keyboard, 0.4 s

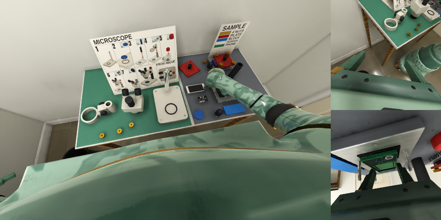R 389 580 390, 72 68 14, -20 0 98, 58. L -609 471 -23, 41 67 62, 83 1 -56, 110. Base. Camera 619, 0 92 40, 100 0 0

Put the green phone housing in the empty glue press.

R> f3 w1 x6
